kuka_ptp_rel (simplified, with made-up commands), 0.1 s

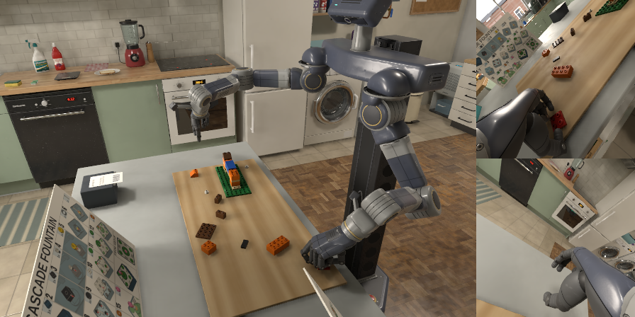R joints 30 87 -87 67 57 -115 125, 563 -299 129, -1 0 -100, -9 -100 0, 50, tips 15 14 124, 24 79 126, 7 79 125, -10 40 66, -21 39 59. L joints 107 35 -71 103 61 -83 -42, 371 416 13, 1 0 -100, -94 34 -1, 23, tips 16 -20 106, 16 -73 107, 6 -43 74, -10 -40 66, -21 -40 59. Torso joints 565. Base. Camera 767 972 699, -25 -84 -47, -95 30 -3

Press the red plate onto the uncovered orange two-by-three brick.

L: PTP_REL {A1 -0.29, A2 -0.50, A3 0.33, A4 -0.16, A5 -0.47, A6 -0.08, A7 -0.25}
L: GRIP(18.7)
L: SET_index({index_x 0.1, index_y 1.1, index_z 0.2})
